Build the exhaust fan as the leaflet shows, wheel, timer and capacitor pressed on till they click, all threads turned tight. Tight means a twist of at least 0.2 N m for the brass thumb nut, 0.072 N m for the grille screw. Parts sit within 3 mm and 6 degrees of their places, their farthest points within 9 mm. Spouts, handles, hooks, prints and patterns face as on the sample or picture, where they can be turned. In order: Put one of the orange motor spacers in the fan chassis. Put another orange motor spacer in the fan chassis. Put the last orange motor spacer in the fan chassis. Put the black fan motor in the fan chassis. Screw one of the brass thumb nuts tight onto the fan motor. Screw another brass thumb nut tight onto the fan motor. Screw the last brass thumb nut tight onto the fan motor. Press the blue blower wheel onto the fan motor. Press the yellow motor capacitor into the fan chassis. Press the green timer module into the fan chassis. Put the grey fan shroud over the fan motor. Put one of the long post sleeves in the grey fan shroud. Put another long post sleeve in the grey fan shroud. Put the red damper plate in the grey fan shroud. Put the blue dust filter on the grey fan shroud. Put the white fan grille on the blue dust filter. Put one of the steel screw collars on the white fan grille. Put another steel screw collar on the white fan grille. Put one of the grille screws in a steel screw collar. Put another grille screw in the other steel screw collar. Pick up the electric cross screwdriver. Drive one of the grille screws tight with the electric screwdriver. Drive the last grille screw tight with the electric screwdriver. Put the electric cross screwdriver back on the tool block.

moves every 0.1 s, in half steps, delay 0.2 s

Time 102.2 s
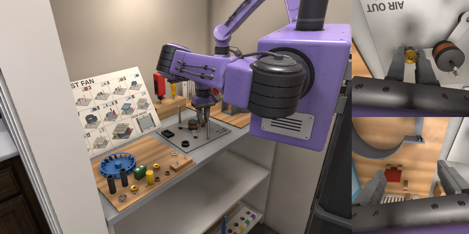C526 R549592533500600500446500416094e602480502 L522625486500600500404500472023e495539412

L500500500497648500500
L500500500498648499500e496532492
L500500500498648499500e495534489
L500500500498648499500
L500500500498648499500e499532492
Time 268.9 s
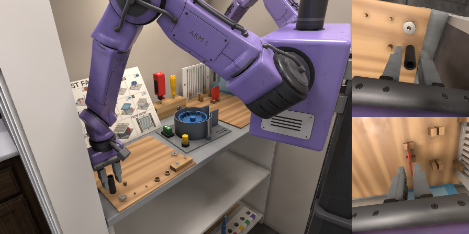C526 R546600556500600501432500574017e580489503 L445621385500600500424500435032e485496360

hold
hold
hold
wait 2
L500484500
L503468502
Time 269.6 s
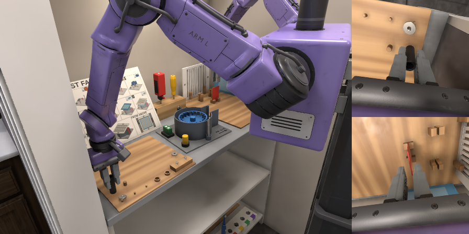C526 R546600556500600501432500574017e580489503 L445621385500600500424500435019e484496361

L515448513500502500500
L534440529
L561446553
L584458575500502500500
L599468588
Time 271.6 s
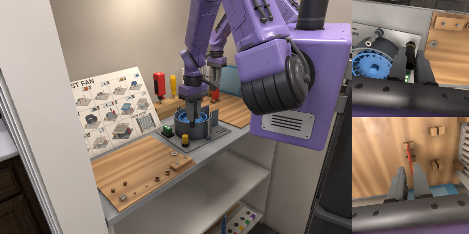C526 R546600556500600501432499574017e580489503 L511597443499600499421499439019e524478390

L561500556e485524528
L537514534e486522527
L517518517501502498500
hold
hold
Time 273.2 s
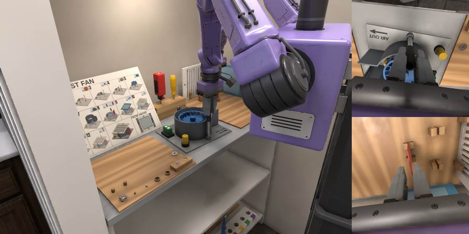C526 R546600556500600501432500574017e580489504 L526600457500600500420500440019e520485398

hold
hold
Le482506497
Le457516491
Le432528486
Le417538482
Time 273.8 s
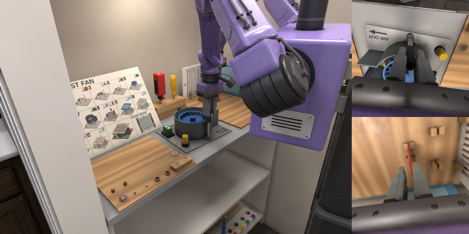C526 R546600556500600501432499574017e580489503 L526601457500600500420500440019e518485399

Le410548482
L500504500e414554483
L500516500e440548494
L500532500e467538508
L500550500e488532521
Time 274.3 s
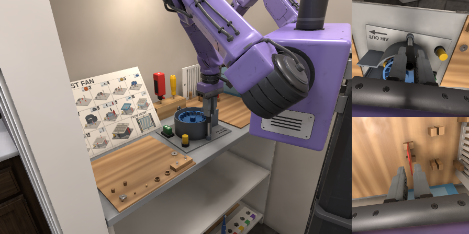C526 R546600556500600501432499574017e580489504 L526601456500600500420500440019e503493396

L500560500e497530528
L500562500e497530528
L500554500e494532523
L500542500e493528517
L500530500e494522513
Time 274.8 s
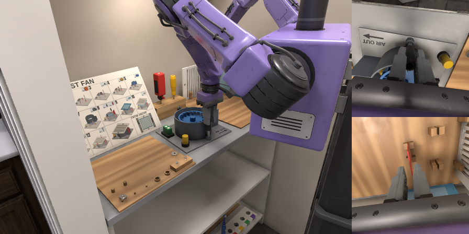C526 R546600556500600501432499574017e580489503 L526611456500600499420500440019e499500399

L500518500
hold
hold
hold
L500500500500500500510
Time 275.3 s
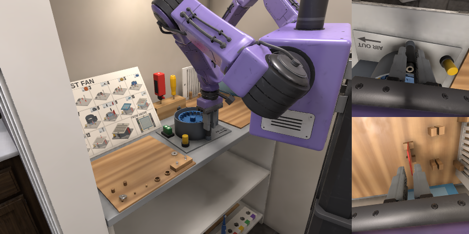C526 R546600556500600501432499574017e580488504 L526616456500600500420500440019e498504402

hold
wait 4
R498514499 L500486500
R498528499498500499500 L500470500
R498546499 L500444500
R498554499498502499500 L497428498
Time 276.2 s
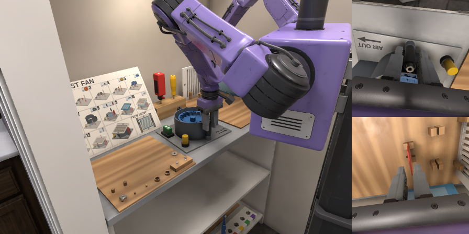C526 R546601556500600501432499574017e580489504 L526616456500600500420500440029e498504402

R500550497 L479424485500502500500e485464445
R500540500 L456436469e471472430
R501524498 L429468447500504500500e457486423
R498512499 L409498435e451500421
L397522427e448510421
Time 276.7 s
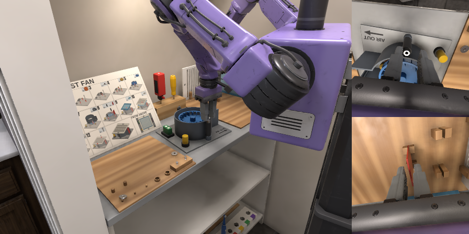C526 R546610556501600499433501574017e577494507 L523603455500600500420500440029e496497394

R498502499500500500483 L392532423500502500503e449518420
L394536422499504502500e452522419
L399540425
L416548438499504502500
L436556455
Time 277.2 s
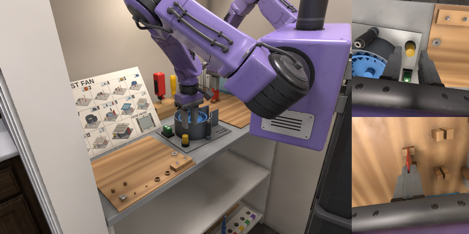C526 R546611556501600500433501574002e576495508 L503606441500600501419501442032e486499377

L461554472
L480546486500502500503
L492528494
hold
hold
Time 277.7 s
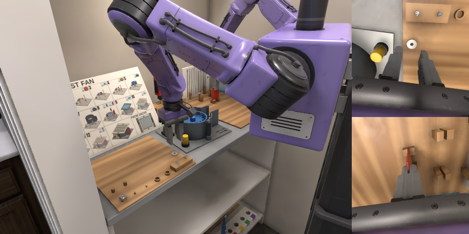C526 R546611556501600500433501574002e576495508 L491616432500600500417500444036e481505371

hold
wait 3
R500484500
R500468500500498500500
R501448498500490500500
R500440493500480500500
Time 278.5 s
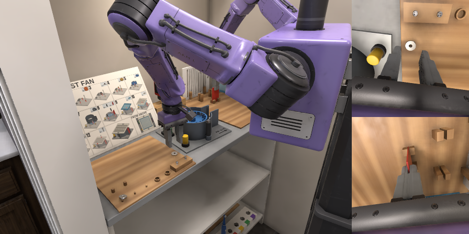C526 R546611556501600500433501574002e576495508 L491618432500600500417500444035e480505371

R496442475500466500500
R491452454500458500500
R488466435500452500500e525462469
R484474422500450500500e523464467
R485478418500450500500
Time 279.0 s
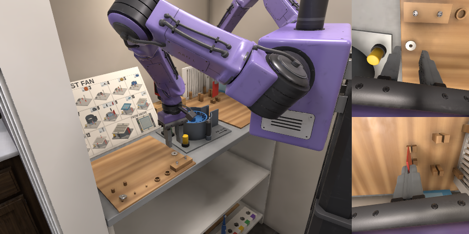C526 R545601553500600500423500563002e580488503 L491618432500600500417500444035e480505371

R483478417498450499500 L500500500
R484478415498450499500
R484480415498450499500
R484480415500450500500
R483480417500450500500
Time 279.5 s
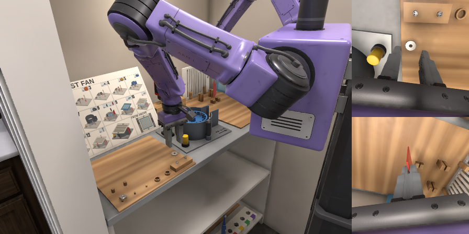C526 R542596537500600500406500533002e584481496 L491618432500600500417500444035e480505371

R483478417500450500500
R484480415498450499500
R484480415498450499500
R483480414498450499500e521484481
R483480417500450500500
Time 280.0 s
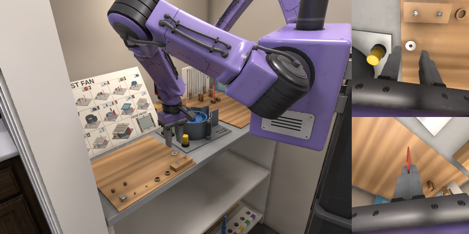C526 R538592520500600501400500499002e587476489 L491618432500600500417500444035e480505372

R483478417499450502500
R483478417497450500500
R485480418498450499500
R488492430498454499500
R488502447500460500500
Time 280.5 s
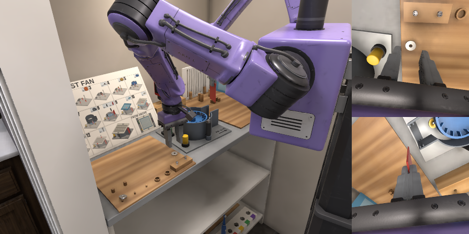C526 R535588504500600500406500465002e591473484 L491618432500600500417500444035e480505372

R493514468499468502500
R497518483499478502500
hold
R500506497500494500500
hold
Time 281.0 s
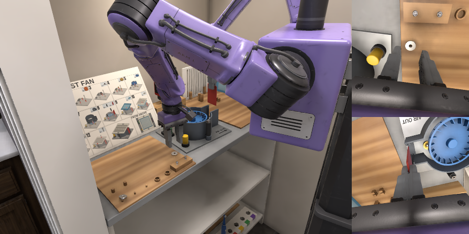C526 R533588493500600500419500441002e591473484 L491618432500600500417500444035e480505372

hold
hold
hold
R502504501
R502508501
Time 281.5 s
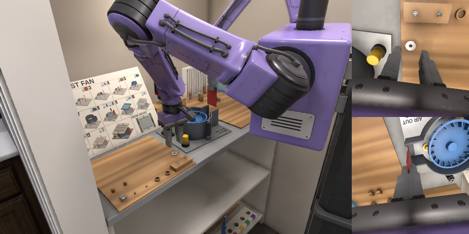C526 R533589493500600500421500439002e590473484 L491618432500600500417500444035e480505372

R503512500
hold
R500508500
R500506500
R500510500
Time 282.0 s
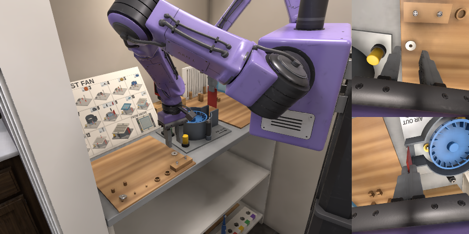C526 R533590493500600500421500439002e589474484 L491618432500600500417500444035e480505372

R500512500
R500514500
hold
hold
hold
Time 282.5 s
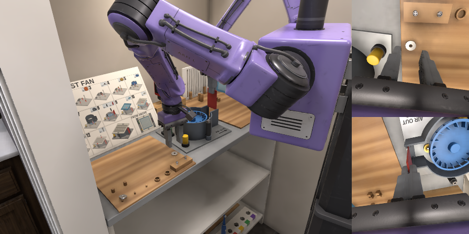C526 R533593493500600500421500439002e588474484 L491618432500600500417500444035e480505372

hold
R500512500
R500526500
R500542500
R500552500
R500558500502500501500
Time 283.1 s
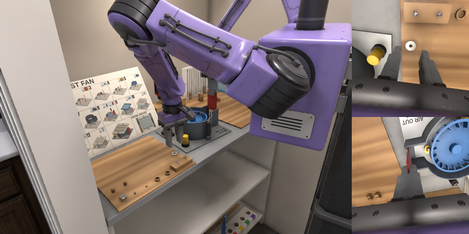C526 R533595493500600500421500439002e586475485 L491618432500600500417500444035e480505372

R500560500
R500552500
R500544500
R500532500
R502524501
